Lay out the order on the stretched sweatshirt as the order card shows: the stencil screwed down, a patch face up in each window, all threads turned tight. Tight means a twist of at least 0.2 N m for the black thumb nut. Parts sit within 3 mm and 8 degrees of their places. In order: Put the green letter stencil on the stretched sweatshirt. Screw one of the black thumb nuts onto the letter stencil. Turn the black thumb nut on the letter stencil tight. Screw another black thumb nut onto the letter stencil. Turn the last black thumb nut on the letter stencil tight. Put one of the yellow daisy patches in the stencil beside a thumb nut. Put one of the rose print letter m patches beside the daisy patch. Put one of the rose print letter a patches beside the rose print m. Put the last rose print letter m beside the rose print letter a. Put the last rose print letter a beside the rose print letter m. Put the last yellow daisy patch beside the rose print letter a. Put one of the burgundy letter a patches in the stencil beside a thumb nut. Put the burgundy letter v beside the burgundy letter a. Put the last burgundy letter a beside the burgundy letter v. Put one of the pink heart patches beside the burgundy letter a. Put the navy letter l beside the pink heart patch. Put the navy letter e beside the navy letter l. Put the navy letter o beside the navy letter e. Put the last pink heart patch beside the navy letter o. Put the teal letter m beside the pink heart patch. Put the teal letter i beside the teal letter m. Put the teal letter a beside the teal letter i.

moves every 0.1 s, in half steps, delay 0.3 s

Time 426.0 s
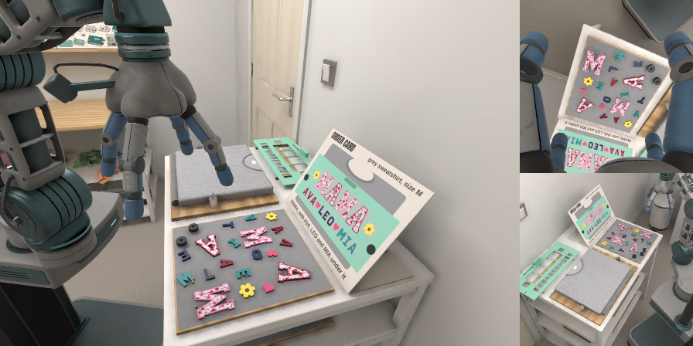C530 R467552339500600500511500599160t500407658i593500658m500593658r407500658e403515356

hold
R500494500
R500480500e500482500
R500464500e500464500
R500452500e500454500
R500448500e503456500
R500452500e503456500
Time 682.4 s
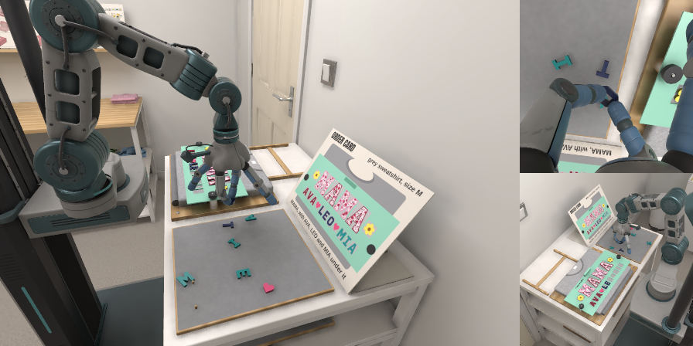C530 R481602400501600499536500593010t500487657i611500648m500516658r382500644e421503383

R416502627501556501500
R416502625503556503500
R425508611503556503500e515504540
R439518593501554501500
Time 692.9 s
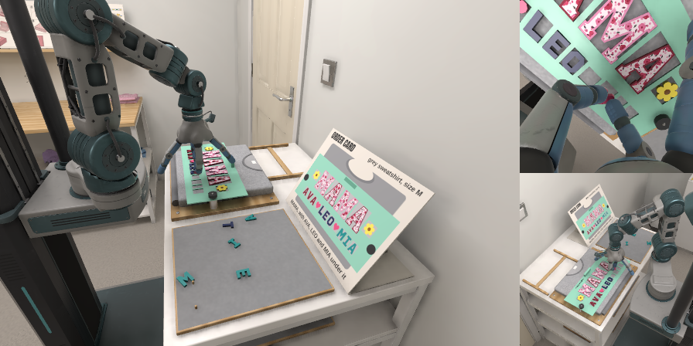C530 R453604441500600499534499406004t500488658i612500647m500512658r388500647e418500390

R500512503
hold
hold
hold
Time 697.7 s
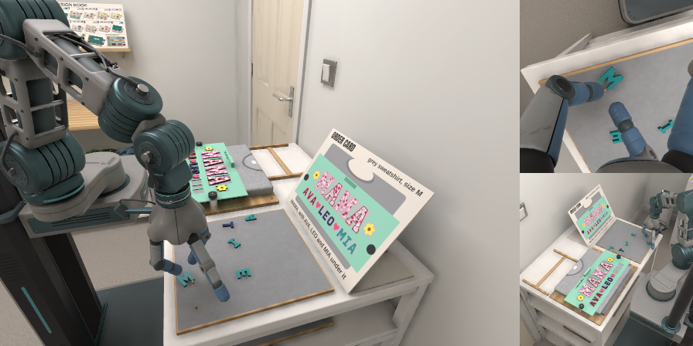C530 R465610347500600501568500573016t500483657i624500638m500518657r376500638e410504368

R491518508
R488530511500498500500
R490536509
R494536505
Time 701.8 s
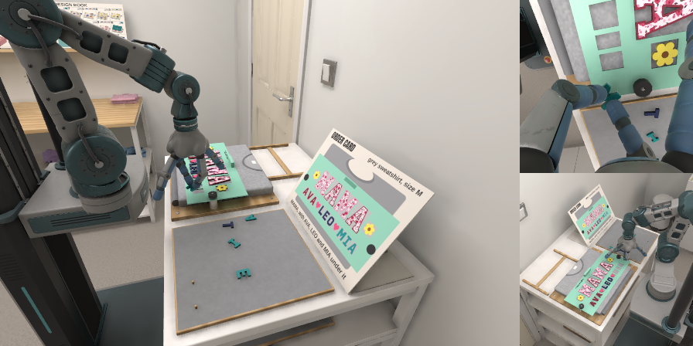C530 R455602414500600499579499438006t500488658i612500648m500513658r388500648e404501378

R496532541503538500500
R496526517503518500500
R498520507
R500512503
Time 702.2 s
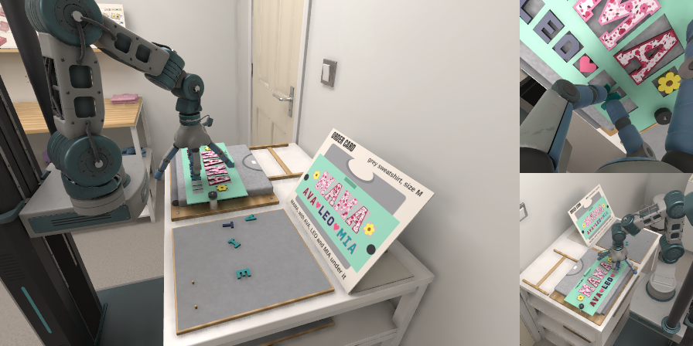C530 R453605435500600499537499407006t500488658i612500648m500513658r388500648e414501388

hold
hold
hold
R500502500500502500500
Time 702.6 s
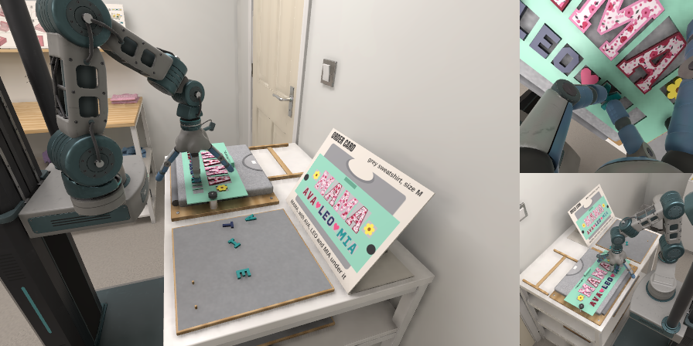C530 R452610437500600500530500405006t500488658i612500648m500513658r388500648e416502392

R500504500
R500506500500502500500
R501506499
R500506500
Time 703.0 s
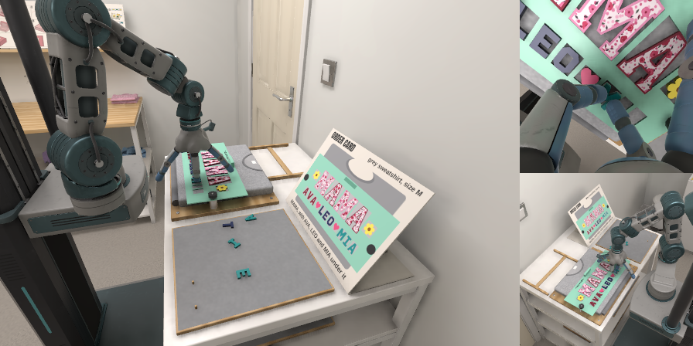C530 R452610437500600500529500404006t500488658i612500648m500513658r388500648e416502392

R500506500
hold
R500502500
hold
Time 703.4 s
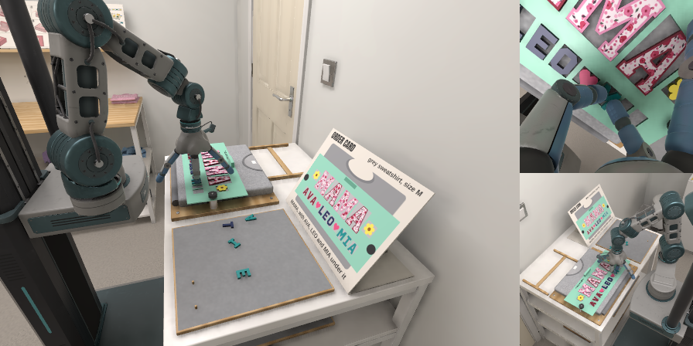C530 R452611437500600500528500404006t500488658i612500648m500513658r388500648e417502392

hold
Rt500503498i501500499m500496497r499500500
Rt500499499i505500496m500500498r495500496
Rt500495500i510500492m500504500r490500492
Rt500493500i511500492m500506500r492500493
Rt500493501r494500495
Rr496500496
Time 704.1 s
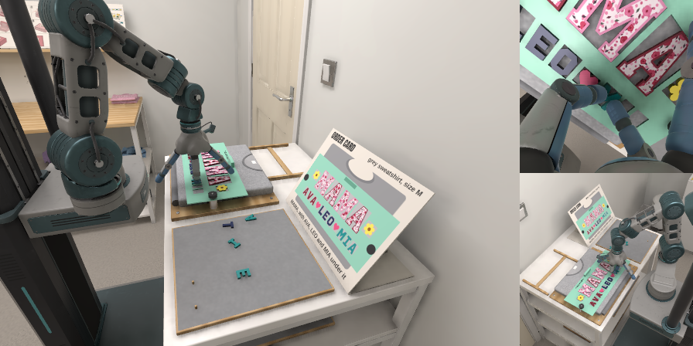C530 R452611437500600500528500404007t500488657i613500647m500513657r386500647e417502392

hold
hold
hold
R501498501
R500492500
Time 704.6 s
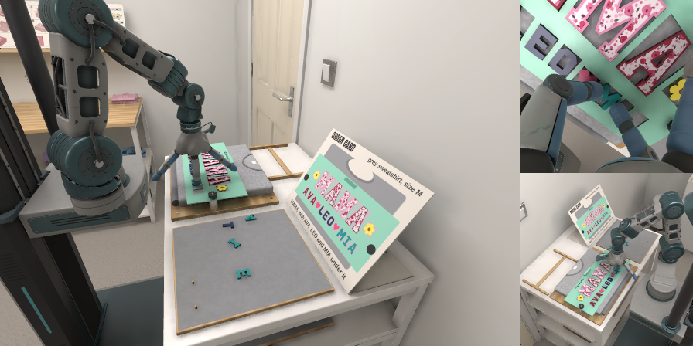C530 R452611437500600500528500404019t500481657i624500638m500519657r376500638e417502392

R500484500
R505480493500498500500
R511478482500494500500t500501500
R522476459500488500500
R536470432500480500500
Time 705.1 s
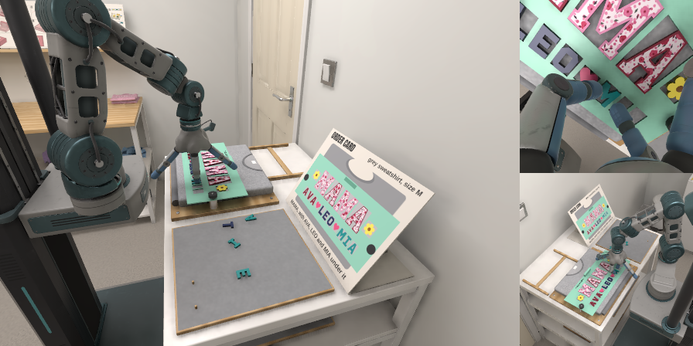C530 R452609437500600500529500404020t500480658i624500638m500519657r376500638e416502392

R553472406500474500500
R567484383500474500500
R573496369497474500500
R575502365497472500500
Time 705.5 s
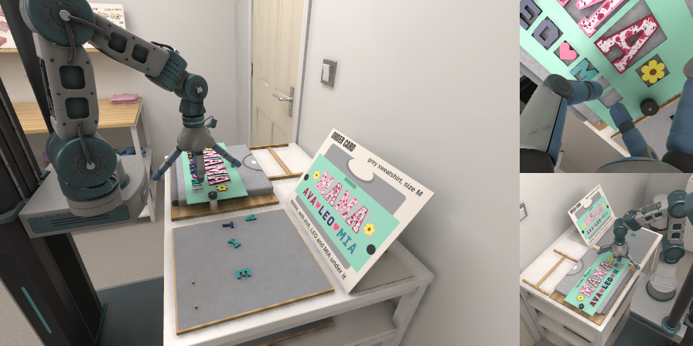C530 R458603426500600501539501408020t500481658i624500638m500519657r376500638e412501386

R573514369499472499500
R570532375499474499500
R561544391499476499500
R547546417499478499500
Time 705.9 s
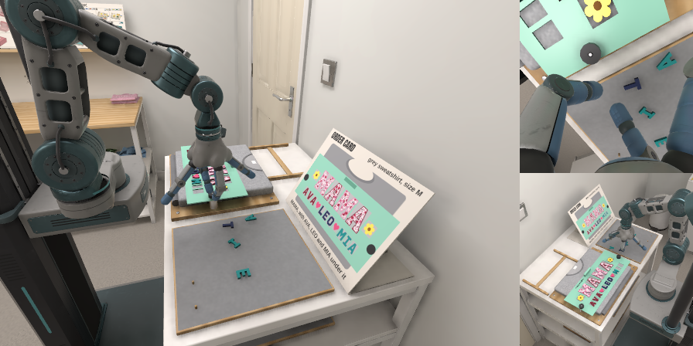C530 R473603399499600501557501418019t500481658i624500638m500519657r376500638e412501382

R531540448497482497500e538522485
R517528474497490497500
R506516492
R503506500
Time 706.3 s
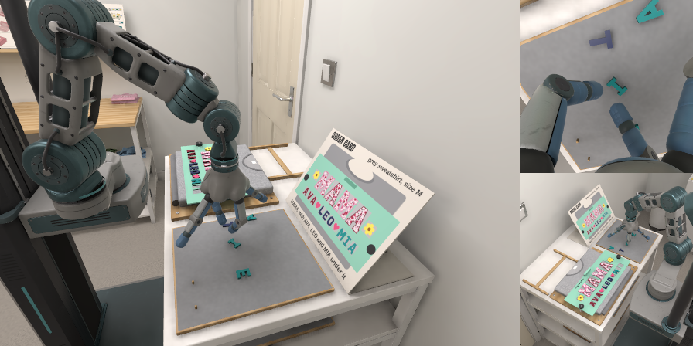C530 R484611378499600501570501429019t500481658i624500638m500519657r376500638e424505378

hold
hold
hold
hold
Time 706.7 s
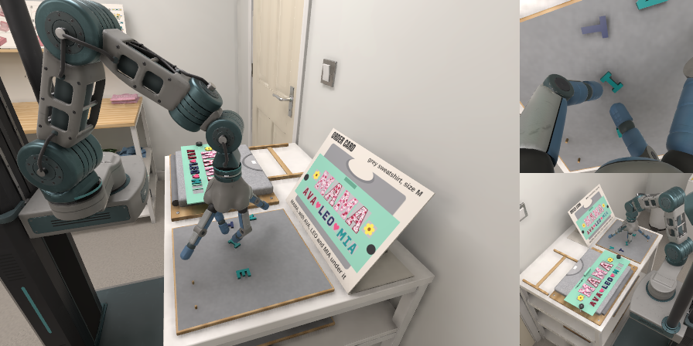C530 R486614376500600500572500431019t500481658i624500638m500519657r376500638e427507377

R507514507
R512526513
R511530512
R504524504
R499516499
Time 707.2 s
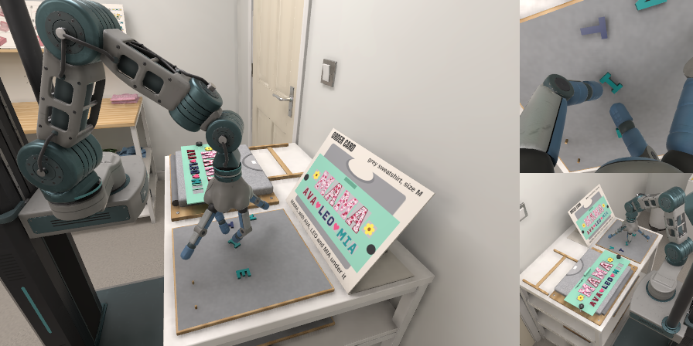C530 R486614376500600500572500431019t500481658i624500638m500519657r376500638e428507377

R500510500500498500500
R500504500
hold
hold
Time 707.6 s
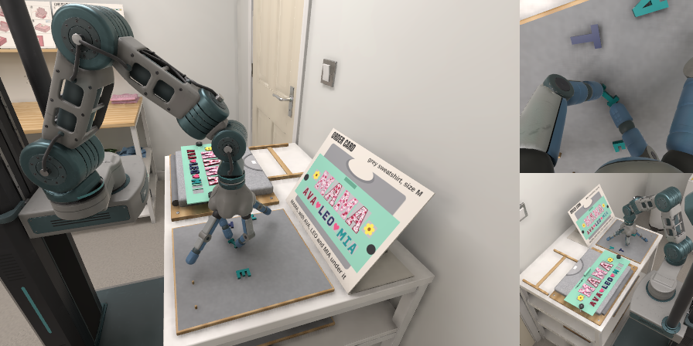C530 R487620377500600500572500431019t500481658i624500638m500519657r376500638e432509378

Rt500505500m500496500
hold
Rt500506500m500495500
Rt500507499m500495500
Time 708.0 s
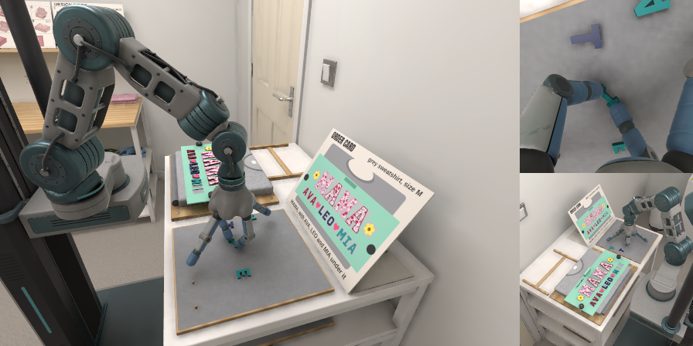C530 R487621377500600500573500431019t500481658i624500638m500519657r376500638e432509378

Rt500506499m500498500
Rt500502499m500498499
Rt500504498i498500502m500494497r502500502
Ri496500503r504500504
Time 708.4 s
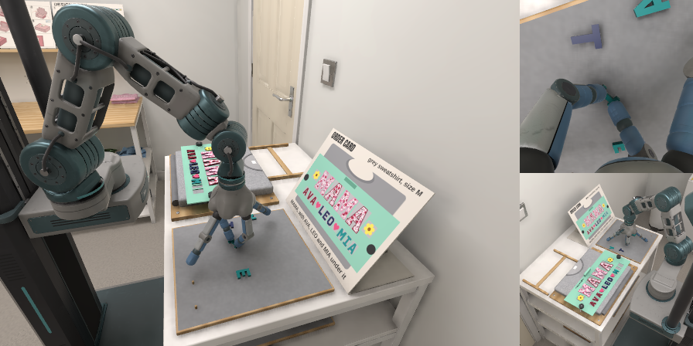C530 R487620378500600500573500432010t500487658i624500638m500516658r376500638e432509378

Rt500504498i495500504r505500504
Ri495500504r504500504
Ri493500505r504500503
Rr505500504
R500494500i495500504r503500503
R500484500i497500503r504500503
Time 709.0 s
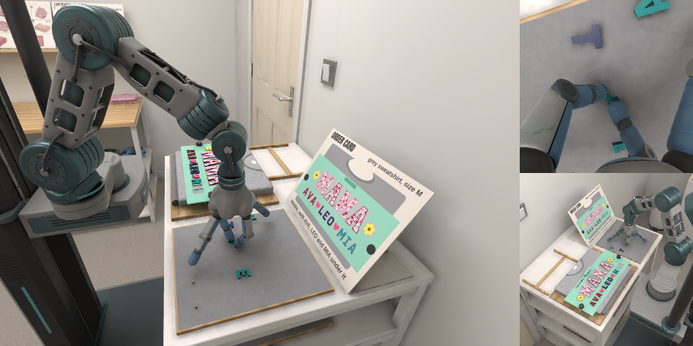C530 R487620378500600500573500432010t500487658i619500642m500516658r381500642e432509378

R498464504500498500500r502500501
R494442508500494500500i498500501r500500499
R485432525500482500500i502500498r501500501
R471434545500464500500
